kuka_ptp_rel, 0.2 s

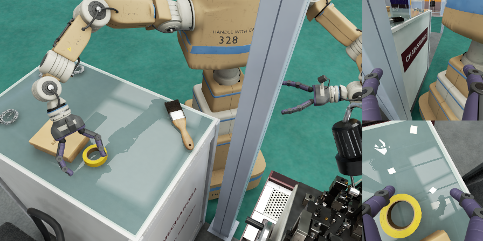R joints -29 119 -11 61 -2 51 -170, 469 -638 50, 58 25 -77, 39 -92 0, 89, tips 0 -53 146, 0 53 146. L joints 65 33 -56 78 -83 45 111, 340 85 9, -43 -86 -28, -90 44 4, 126, tips 0 75 146, 0 -74 147. Torso joints 427. Camera 1026 -501 827, -63 17 -76, 26 97 0

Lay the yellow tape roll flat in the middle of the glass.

R: PTP_REL {A1 -0.87, A2 -0.29, A3 -1.08, A4 -2.72, A5 2.98, A6 5.87, A7 -3.45}
R: GRIP(89.3)
